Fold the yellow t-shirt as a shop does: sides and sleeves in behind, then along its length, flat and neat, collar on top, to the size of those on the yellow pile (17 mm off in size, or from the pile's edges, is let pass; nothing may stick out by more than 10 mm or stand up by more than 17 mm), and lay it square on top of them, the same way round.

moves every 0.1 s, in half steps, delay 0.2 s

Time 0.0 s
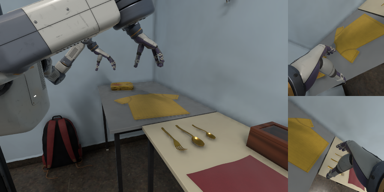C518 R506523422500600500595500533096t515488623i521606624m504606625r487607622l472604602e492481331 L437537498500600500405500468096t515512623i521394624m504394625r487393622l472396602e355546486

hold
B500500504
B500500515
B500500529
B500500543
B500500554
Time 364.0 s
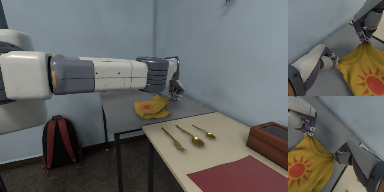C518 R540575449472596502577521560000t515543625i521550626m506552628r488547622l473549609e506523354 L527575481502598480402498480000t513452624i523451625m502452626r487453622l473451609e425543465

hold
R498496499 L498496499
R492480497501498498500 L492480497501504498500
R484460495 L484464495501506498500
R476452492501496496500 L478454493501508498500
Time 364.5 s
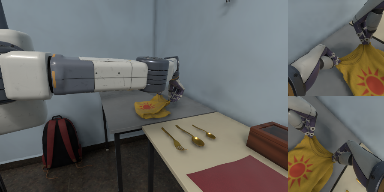C518 R540574448472596502577521560000t515543625i521550626m506552628r488547622l473549609e507523354 L527574481502598480402498480000t513452624i523451625m502452626r487453622l473451609e425543465

R473454492501496496500 L476456492501508498500e480494520
R473456489502496497500 L474456491501508498500e476494522
R470458490502496497500 L472460491501508498500
R467460487502496497500 L468462489500508497500
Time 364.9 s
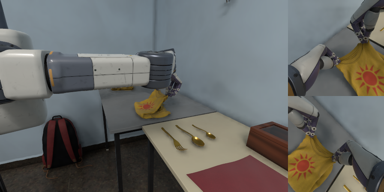C518 R534563447475597503576517563000t515543625i521550626m506552628r488547622l473549609e509517348 L522564479503598481401500486000t513452624i523451625m502452626r487453622l473451609e420542470

R464460488502496497500 L467462487500508497500
R462464487501496496500 L463464489501508498500
R460466487501496496500e506478479 L462466487501510498500
R460468487502496497500e506478479 L460470487501510498500
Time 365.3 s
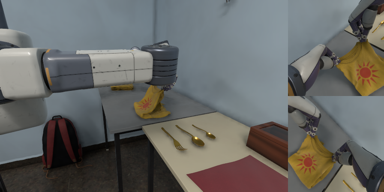C518 R527555444479598504575514565000t515543625i521550626m506552628r488547622l473549609e511514343 L514556476504598482400502492000t513452624i523451625m502452626r487453622l473451609e415543474

R458472486502494497500e505482476 L460472487501510498500
R456474485502494497500 L458474486500510497500
R452476484502494497500 L456476485500510497500
R450478483501496496500 L454478485501510498500
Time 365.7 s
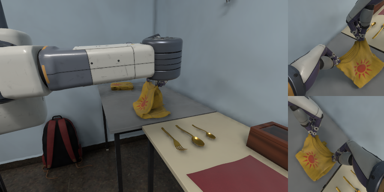C518 R518548441482598505573510568000t515543625i521550626m506552628r488547622l473549609e513510339 L506549473504598483400504499000t513452624i523451625m502452626r487453622l473451609e409544477

R450482483501496496500 L452482484501510498500
R450486483502496497500 L452486484501510498500
R450488483502494497500 L450488483501510498500
R449492484501494496500 L450492483501510498500
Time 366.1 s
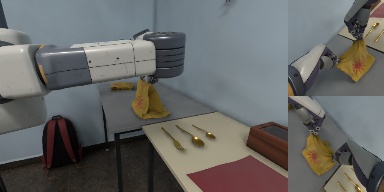C518 R507544437485599506571506570000t515543625i521550626m506552628r488547622l473549609e513508335 L495545470505599484400506507000t513452624i523451625m502452626r487453622l473451609e402546480

R451494485501496496500e500488493 L454494485500508497500
R468498489 L472498491
R489500494500498500500 L491498496500502500500
hold
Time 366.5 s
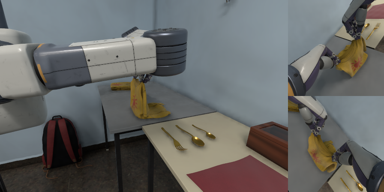C518 R498543434488599507569503572000t515543625i521550626m506552628r488547622l473549609e513506334 L486544467506598484401508512000t513452624i523451625m502452626r487453622l473451609e395548482

hold
hold
R499498502
L499500502
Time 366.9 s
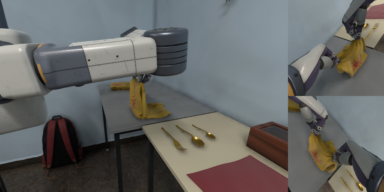C518 R498543434487599507569504573000t515543625i521550626m506552628r488547622l473549609e513506334 L486544466506599484401508512000t513452624i523451625m502452626r487453622l473451609e395548482

hold
hold
hold
hold
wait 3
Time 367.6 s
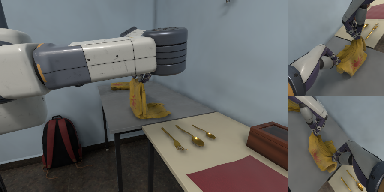C518 R498543434487599507569504573000t515543625i521550626m506552628r488547622l473549609e513506334 L486544467506599484401508512000t513452624i523451625m502452626r487453622l473451609e395548482

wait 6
R479500492502498497500 L478500493501504498500
R456502485504496495500 L456500485501508498500
R444504481502496494500 L446502482501510498500
R446506482501496496500 L448504483501510498500
R448510483502496497500 L450510483500510497500
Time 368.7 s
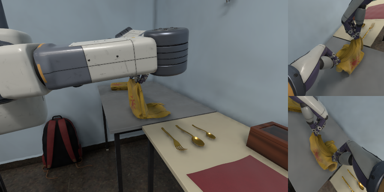C518 R490543431490599509567500574000t515543625i521550626m506552628r488547622l473549609e514506333 L479544464506599485402509517000t513452624i523451625m502452626r487453622l473451609e389550483

R448514483502496497500e498496506 L452514484500510497500
R448518483501494496500e499494504 L452516484501508498500
R450518483501494496500 L452518484501508498500
R450522483502496497500 L453522482501508498500
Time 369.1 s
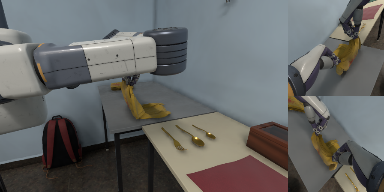C518 R481546428492599510565497576000t515543625i521550626m506552628r488547622l473549609e513506334 L470546461507599485403511523000t513452624i523451625m502452626r487453622l473451609e382553484

R454526485502496497500 L456524485501508498500
R454530485 L456528485501508498500
R456530485500496497500 L458530486501508498500
R458534486501496496500 L460532487501508498500
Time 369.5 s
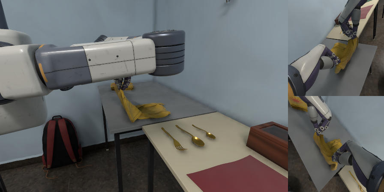C518 R469552424495599512563494578000t515543625i521550626m506552628r488547622l473549609e513508337 L459552457508599486405512530000t513452624i523451625m502452626r487453622l473451609e368557484

R462536487502496497500 L462534487501508498500
R464538488502498497500 L464538488500506500500
R466540489502498497500 L466540489500506500500
R468544489500496497500e493516522 L469542491501506498500
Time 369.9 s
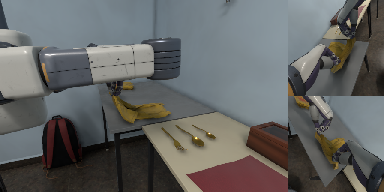C518 R461559421497599513560491579000t515543625i521550626m506552628r488547622l473549609e512512342 L450560454509599486407513535000t513452624i523451625m502452626r487453622l473451609e356559482

R470546490500496497500 L473542489
R473546489 L474544491500504500500
R476548492 L476546492
R480550493 L479550494
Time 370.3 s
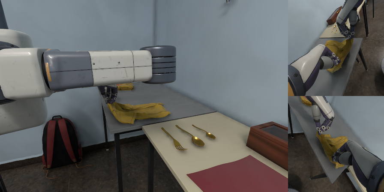C518 R455568419499599513559490580000t515543625i521550626m506552628r488547622l473549609e511515345 L445568452509599487408513537000t513452624i523451625m502452626r487453622l473451609e348560479

R482550494 L482550494
R484552495e493530512 L486550495
R488554496 L488552496501500498500
R491554498 L492552497
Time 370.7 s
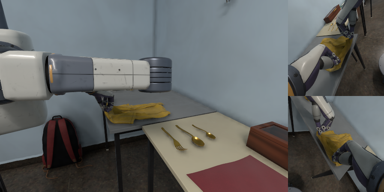C518 R450580418499599513559490580000t515543625i521550626m506552628r488547622l473549609e508525350 L440580451509599486409513539000t513452624i523451625m502452626r487453622l473451609e338562475

R494550498 L494550498
R498532499 L497530498
L498510499
hold
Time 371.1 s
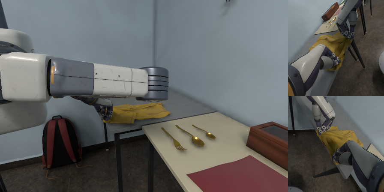C518 R449589417499599513559490580000t515543625i521550626m506552628r488547622l473549609e507530351 L439589450509599487409514539000t513452624i523451625m502452626r487453622l473451609e334563472

hold
hold
hold
L502502501
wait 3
Rt503529487i498486494m499489494r500503500l499502500 Lt505477489i497514494m503507496r500498500l499498500
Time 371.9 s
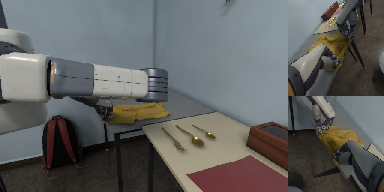C518 R449590417499599513559490580000t515543625i521550626m506552628r488547622l473549609e507531350 L439589450509599487409514539000t513452624i523451625m502452626r487453622l473451609e334564471

Rt501509496i499500499m498502497r499510501l498510501 Lt503496497i498501498m502495499r500493500l498489501
Rt500484500i500516500m499514498r499519501l498522501 Lt502519501i500484500m501482499r498475502l498479501
Rt500477500i501521500m501519498r500520500l500523500 Lt504522501i502478500m500480500r500476500l500479500
Rt501476499i500521499m501518499l501515499 Lt504528501m500484500r501481500l501487499
Rt500486499i500512500r501508499l501507499 Lt501516500m501489500r501493498l502493499
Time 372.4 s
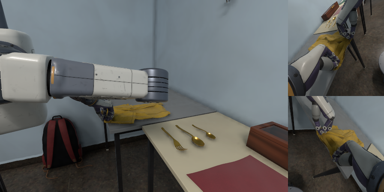C518 R449590417499599513559490580014t515534625i521562626m504563626r487563623l471567610e507531350 L439589450509599487409514539010t514464624i521440626m503438625r486433623l471433611e334564471

Rm500504500r500506499l501504499 Ll501495499
hold
Rm500499500r500503500 Lt499500500m500499500l500498500
Ri500499500
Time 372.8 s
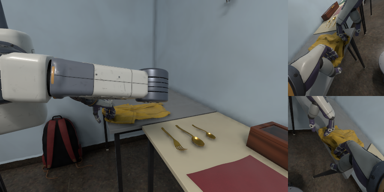C518 R449590417499599513559490580039t515520624i521574626m504574625r487572621l472575609e507531350 L439589450509599487409514539037t516480624i521428626m504427625r487426621l472425609e334564471

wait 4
R500494500 L500494500500498500500
R501486498500504500500 L500486500500494500500
R502478497498508499500e500482510 L502476501500490503500
R502472497497510500500 L502472504502488504500
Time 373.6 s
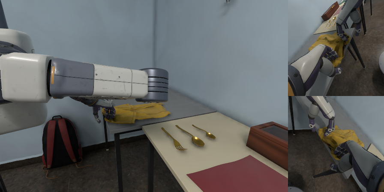C518 R449589417499599513559490580038t515520624i521572625m504573625r487574622l472576609e507531350 L439589450509599487409514538037t515480624i521428626m504427625r487426621l472424609e334564471

R506468499497512500500 L504470508503486502500
R511466498497512500500 L506466509503484502500
R515466496496514502500 L509464512502484504500
R519464494496514502500 L512464514502484504500
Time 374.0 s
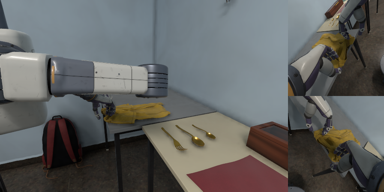C518 R450583417500599512565491575038t515520624i521573625m504573625r487574622l472576609e507527352 L440582451509599489405511529037t515480624i521428626m504427625r487426621l472424609e336562474

R523464493496514499500 L516464519502482504500
R528464493496514499500 L517464523502482504500
R533466493496516502500e510472483 L521466528505480504500
R539466492496516502500e511470478 L524466531505480504500
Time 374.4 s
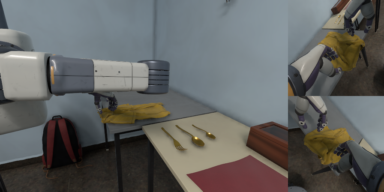C518 R455575415500600509573494568038t515520624i521573625m504573625r487574622l472576609e508523351 L442574455507599492402508516037t515480624i521428626m504427625r487426621l472424609e342560477

R544466491496516499500e510480477 L527466533504480505500
R548468489496516499500e512484471 L529470537502482504500
R551472489496516502500e514480465 L533472540503482502500
R554474488496516502500 L533474543503482502500
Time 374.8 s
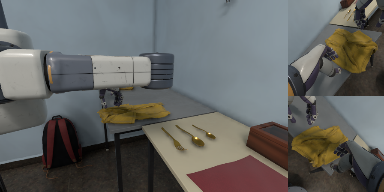C518 R462568414501600506580496560038t515520624i521573625m504573625r487574622l472576609e510519347 L447568461505600495400505503037t515480624i521428626m504427625r487426621l472424609e349559480

R557474488496514499500 L535476544504482505500
R558476486496512499500 L536478545504484505500
R557480488497512500500 L535480544503484502500
R551484489497512500500 L534484541503486502500
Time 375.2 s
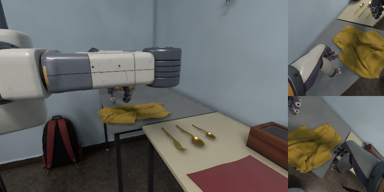C518 R475562410500600502587498550038t515520624i521573625m504573625r487574622l472576609e513515337 L455562472502600498401502488037t515480624i521427626m504427625r487426621l472424609e362557483

R548486489497510500500 L531486539503488502500
R546486489497510500500 L528488536502488501500
R533492493 L519492524502492501500
L509496512
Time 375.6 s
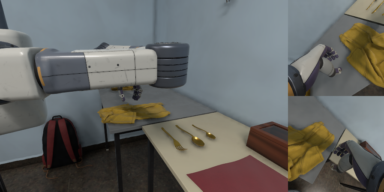C518 R487558408500600500590500543038t515520624i521573625m504573625r487574622l472576609e515513330 L462558481500600499402500479037t515480624i521428626m504427625r487426621l472424609e370555484

hold
hold
R500500500500502500500
R500500500
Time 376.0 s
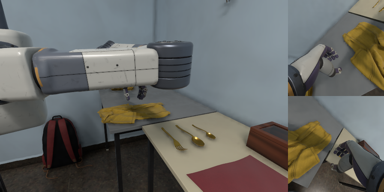C518 R490558407500600500591500541038t515520624i521573625m504573625r487574622l472576609e515513329 L464557483500600500403500476037t515480624i521427626m504427625r487426621l472424609e372555484

R504502508500500500500t500488500i500513500m500512500r500512500l500512500
R512506524t500477500i500525500m500521501r500519501l501518499
R518510536500498500500t500472500i500531499m500529500r500530500l500523495e499500514
R523512543500498503500m500522500e497498518
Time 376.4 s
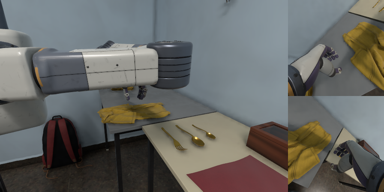C518 R490558408500600500591500541049t515515624i521579626m504579625r487580622l472583609e515513330 L464557483500600500403500476037t515480624i521427626m504427625r487426621l472424609e372555484

R528514546t500488498m500514499r500514499l499511495
R527516548502498501500
R527516551502498501500l500503498
R527518553500498503500
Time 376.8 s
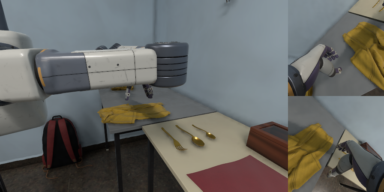C518 R495561418498600500591502542096t515490623i521604625m504605625r487606622l472602603e514514335 L463558483500600500403500476037t515480624i521427626m504427625r487426621l472424609e372555485

R527520553500498503500
R529524552502498501500
R527524548502498501500
R525524547502498501500e490506530
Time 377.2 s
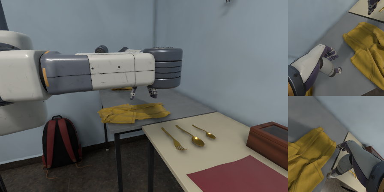C518 R501564428496600500590503543096t515488623i521604625m504606625r487607622l473602604e512516340 L463557483500600500403500476037t515480624i521427626m504427625r487426621l472424609e372555485

R523524545502498501500
R523524543500498503500
R521528538500498503500
R518528536503498502500
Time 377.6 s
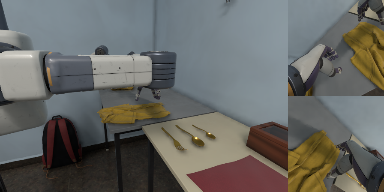C518 R506569438495600500589505545096t515488623i521604625m504606625r487607622l473601604e510519347 L464557483500600500403500476037t515480624i521427626m504427625r487426621l472424609e372555485

R514526531502498501500
R512526527500498503500
R512526524500498503500
R510524520502498501500
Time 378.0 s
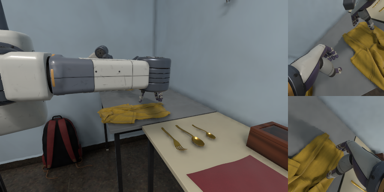C518 R510576447492600500588507546096t515488623i521604625m504606625r487607622l473602604e507523353 L464558483500600500403500476037t515480624i521427626m504427625r487426621l472424609e372555485

R508524516502498501500
R506522512
R504518511502498501500
R504518508
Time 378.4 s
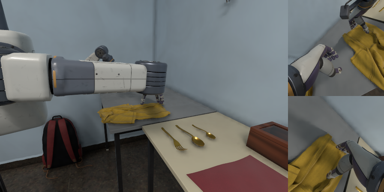C518 R512581450491600500588508548096t515488623i521604625m504606625r487607622l473602604e506526355 L464558483500600500403500476037t515480624i521427626m504427625r487426621l472424609e372555485

R504518505
R505520504
R505520504e496504505
R504518501
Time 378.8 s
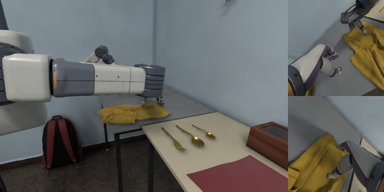C518 R513585452490600500587508548096t515488623i521604625m504606625r487607622l473602604e505528357 L464558483500600500403500476037t515480624i521427626m504427625r487426621l472424609e372555485

R503514502
R504514501
R504510501
R503508500
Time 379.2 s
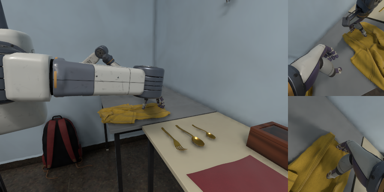C518 R514589453490600501587508548096t515488623i521604625m504606625r487607622l473602603e504530357 L463558483500600500403500476037t515480624i521427626m504427625r487426621l472424609e371555484

R502504501
hold
hold
hold
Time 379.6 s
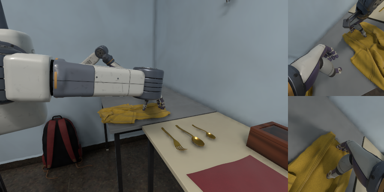C518 R515590453490600501587508548096t515488623i521604625m504606625r487607622l472603603e504530358 L463558483500600500403500476037t515480624i521428626m504427625r487426621l472424609e371555484

hold
R500500500499500502500
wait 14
Rm499500500
hold
hold
hold
hold
hold
hold
Rm500500501
hold
hold
Rm501500500
hold
hold
R500502500
hold
hold
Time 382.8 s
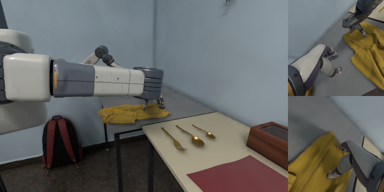C518 R515590453490599500587509548096t515488623i521604625m504606625r487607622l472603603e504530358 L463558483500600500403500476037t515480624i521427626m504427625r487426621l472424609e371555484

hold
Rm500500499
hold
hold
hold
hold
hold
Rm499500501
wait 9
Rm501500500
hold
hold
hold
hold
hold
hold
hold
hold
Rm499500499
hold
Rm499500500
hold
hold
hold
Rm500499500
hold
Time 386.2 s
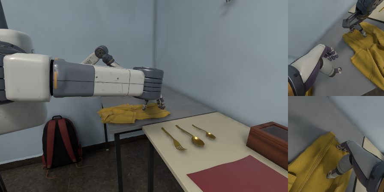C518 R515590453490599500587509548096t515488623i521604625m504606626r487607622l472603603e504530358 L463557483500600500403500476037t515480624i521427626m504427625r487426621l472424609e371555484

hold
hold
Rm501500501
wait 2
R503502500
R506504502
R509504504500498500500
R512504507501498498500m499501500
R515504506501498498500
R518504506
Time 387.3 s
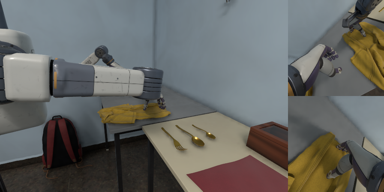C518 R516590454491600501587508549096t515488623i521604625m505605626r487607622l472603603e503530358 L463557483500600500403500476037t515480624i521427626m504427625r487426621l472424609e371555484

R520504507500498500500
R521504508501496498500m500502499
R521504508
R523504510500498500500
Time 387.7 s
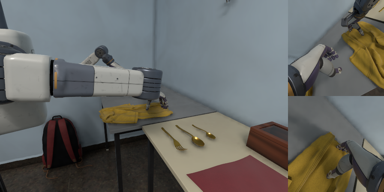C518 R520591455492600501586506551096t515488623i521604625m504606626r487607622l472603603e503531359 L463557483500600500403500476037t515480624i521427626m504427625r487426621l472424609e371555484

R523502510501496498500
R521502508
R520502507503498500500
R517502508
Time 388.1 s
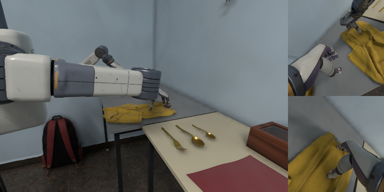C518 R525591457493600502585505553096t515488623i521604625m504606625r487607622l472603603e502531360 L463557483500600500403500476037t515480624i521427626m504427625r487426621l472424609e371555484

R517502508501498498500
R515502506
R512502504500498500500
R508502503
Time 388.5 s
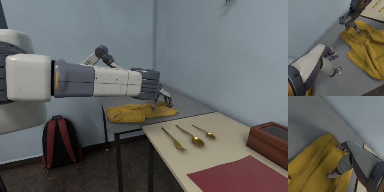C518 R528591459494600502584504554096t515488623i521604625m504606625r487607622l472603603e501531361 L463557483500600500403500476037t515480624i521427626m504427625r487426621l472424609e371555484

hold
R502502501
Rm499501501
hold
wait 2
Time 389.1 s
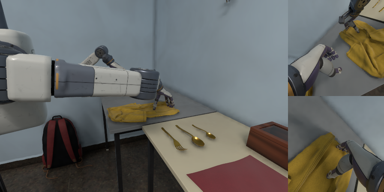C518 R530591459494600503584503554096t515488623i521604625m503607626r487607622l472603603e501532362 L463557483500600500403500476037t515480624i521427626m504427625r487426621l472424609e371555484

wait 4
Rm501500499
hold
hold
R500502500500500500500
hold
hold
hold
Rm500500501
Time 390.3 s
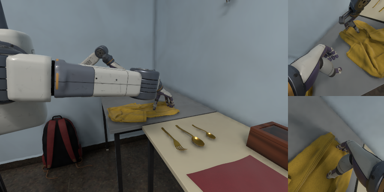C518 R530591459495600503584503554096t515488623i521604625m504607625r487607622l472603603e501532362 L463557483500600500403500476037t515480624i521428626m504427625r487426621l472424609e371555484

hold
hold
hold
hold
hold
hold
hold
hold
hold
Rm499500500
hold
hold
hold
hold
hold
hold
hold
Rm501500500
hold
hold
hold
hold
hold
hold
hold
Rm499500500
hold
hold
hold
Rm500499500
hold
hold
hold
hold
hold
hold
hold
hold
hold
hold
Rm500500501
hold
hold
hold
hold
hold
hold
hold
hold
hold
Rm501499499
hold
hold
hold
hold
Rm499500501
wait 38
L501500498t500501500i500499500m500499500r500499500
L498504489500506500500t500512500i500487500m500487500r500487500l500488500
L498506479500512500500t500513500i500486500l501489500
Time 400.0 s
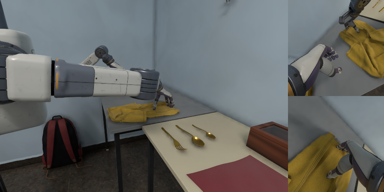C518 R530591459495600503584503554096t515488623i521604625m504606625r487607622l472603603e501532362 L463557483500600500403500476038t515480624i521427626m504427625r487426621l472424609e372555484

L496508472500516500500l501492500
L496510469500518500500l501497499
L497510468500518500500l500498500
L497512465500520500500m500499500
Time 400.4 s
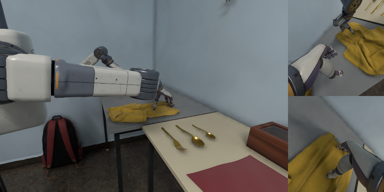C518 R530591459495600503584503554096t515488623i521604625m504606625r487607622l472603603e501532362 L463559477500600500401500487063t515492624i521414626m504414625r487414621l473413610e370556484

L496512462500524500500
L495514461498526499500
L495516461498526499500
L495516464499526502500
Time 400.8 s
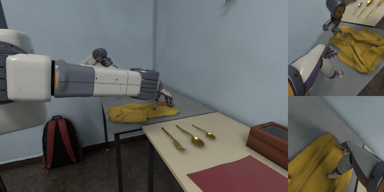C518 R530591459495600503584503554096t515488623i521604625m504606625r487607622l472603603e501532362 L462562469500600500400500504064t515493624i521414626m504413625r487413621l473411609e369558483

L496516462499526502500
L496516462500528500500
L495518461500530500500
L496520462500530500500
